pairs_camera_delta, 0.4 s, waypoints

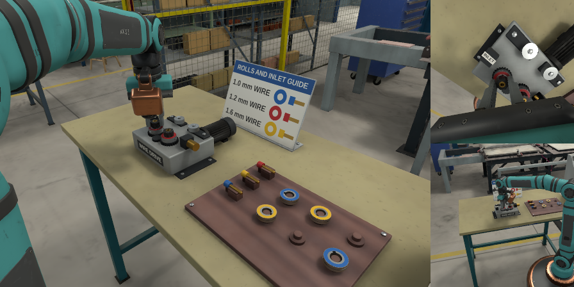R -163 -60 812, 2 86 51, 99 -8 9, 25. Camera 443, -2 -86 -51

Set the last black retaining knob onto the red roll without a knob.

position x=-1 y=+0 z=+1 rotation rx=-1.0 ry=-30.2 rz=-17.8 grip=+15
